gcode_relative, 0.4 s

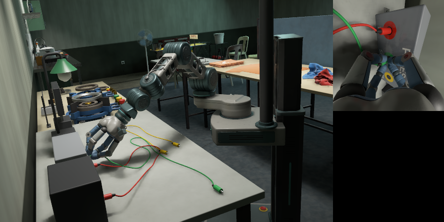R 584 467 68, 64 45 -62, 77 -32 55, 10, tips 0 -18 156, 10 0 153, 0 11 153, -20 0 156. Base. Camera 61 1387 502, 23 -93 -29, -97 -21 -10

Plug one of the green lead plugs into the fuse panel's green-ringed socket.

G91 G1 X-4.3 Y-1.4 Z1.8 A0.0 B0.0 C0.0 S35.4
M100 (thumb) 0.0 -17.7 4.6
M100 (index) 21.6 0.0 6.3
M100 (middle) 0.0 20.6 6.3
M100 (ring) -20.7 0.0 6.4
